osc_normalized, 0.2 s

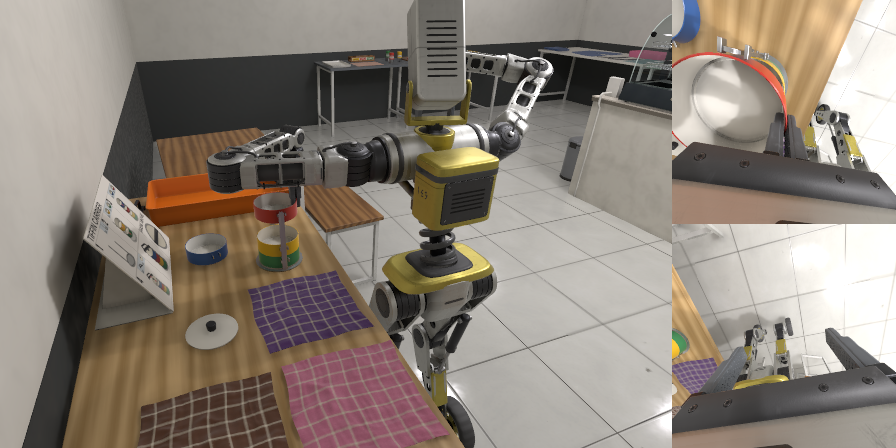R 347 -206 372, 0 0 -100, 0 -100 0, 110. L 293 304 190, 0 0 -100, 2 -100 0, 4. Base. Camera -862 620 760, 82 -32 -48, -37 -93 0

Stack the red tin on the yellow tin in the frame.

[0.000, 0.000, 0.000, 0.000, 0.000, 0.000, -1.00, 0.001, -0.001, -0.148, 0.000, 0.000, 0.000, 1.00, 0.000, 0.000, 0.000]
